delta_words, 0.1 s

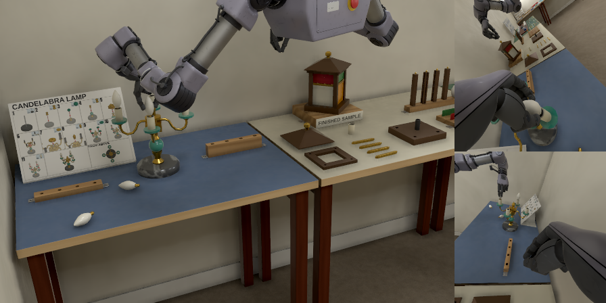R 186 455 2028, -5 94 -33, -100 -5 1, 0, tips 15 41 124, 21 52 125, 5 49 125, -12 41 60, -27 39 55. L -289 537 1654, 0 100 0, -83 0 -56, 27, tips 15 -25 124, 22 -67 125, 5 -67 125, -12 -43 56, -28 -40 51. Base. Camera 831, -2 40 92, 100 5 0

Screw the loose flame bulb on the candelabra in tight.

R right 0t501504499i500498499m500500499r500500500l500500500 L left 1 away 1 ccw 13t500500500i500500500m500500500r500501500l500501500 B500500500
